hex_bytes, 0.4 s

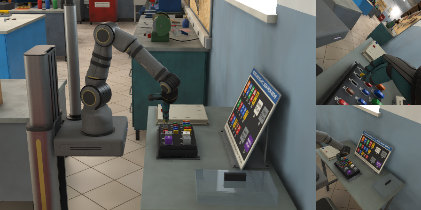R 38 620 1695, 0 100 1, 1 -1 100, 1, tips 13 32 104, 20 45 105, 6 46 105. Base. Camera 681, 0 31 95, 100 -1 0

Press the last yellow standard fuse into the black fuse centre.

80E7B587D800800800FFF800800800800800800800800800800800800
